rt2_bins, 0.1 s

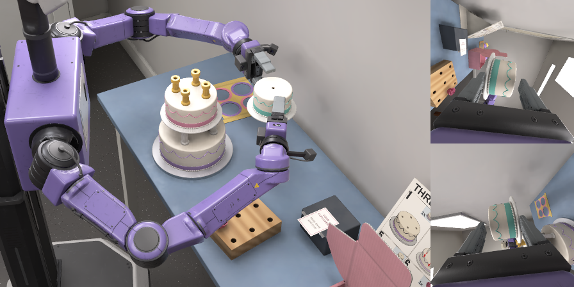R 627 -104 326, 25 97 -5, 0 -5 -100, 73. L 624 33 325, 30 -95 -5, 0 -5 100, 74. Base. Camera 305 -1394 1474, 9 72 -69, 99 -12 1

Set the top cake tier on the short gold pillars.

0 128 128 128 128 128 128 58 128 128 128 128 128 128 56 127 128 127
